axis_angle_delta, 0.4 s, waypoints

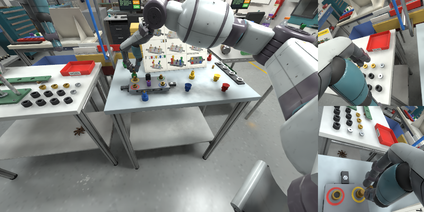R 743 -291 100, 1 -1 -100, 87 49 1, 2, tips 22 46 153, 34 67 155, 9 69 154. L 768 -45 265, 0 0 -100, -100 0 0, 119, tips 22 14 152, 30 -130 154, 6 -130 154. Base. Camera 240 -50 375, 55 -44 -71, -62 -78 0

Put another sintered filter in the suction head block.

right position: -5.1 3.4 -1.6; rotation: 0.07 0.08 0.99 10.6; gripper: 0.0; thumb: 0.1 0.6 -0.2; index: -0.1 -0.2 -0.1; middle: 0.0 -0.3 -0.1
left position: 0.0 0.0 0.0; rotation: 0.59 -0.73 -0.35 0.1
base: 0.0 0.0 0.0
